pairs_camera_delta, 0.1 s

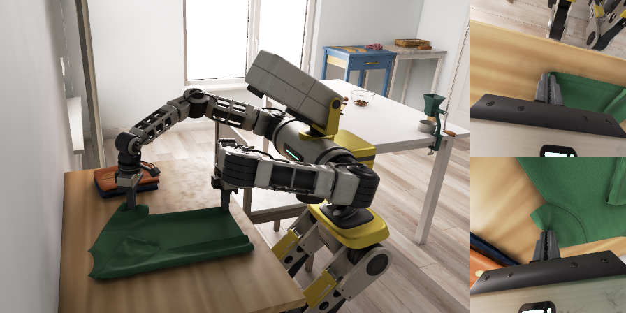R -327 151 1262, -7 91 42, -8 41 -91, 3. L -32 163 1315, -4 90 42, 34 41 -84, 3. Base. Camera 710, 3 -91 -41

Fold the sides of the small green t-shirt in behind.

R: position x=+3 y=-10 z=-13 rotation rx=+2.5 ry=-3.5 rz=-0.6 grip=-2 | L: position x=+1 y=-4 z=-5 rotation rx=+2.3 ry=-0.3 rz=+0.8 grip=-3 | base forward=+0 left=+0 turn_left=+0.0
